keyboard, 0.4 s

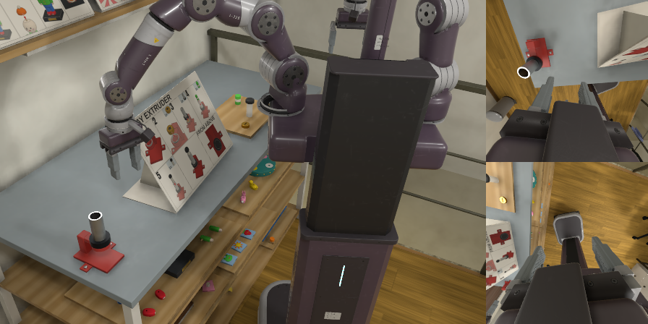R 347 519 1375, 0 100 0, 100 0 -5, 94. L -276 682 930, -1 100 -1, 69 1 72, 50. Base. Camera 909, 2 57 82, 100 -3 0

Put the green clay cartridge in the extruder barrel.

L> d46 r9 w81 e2
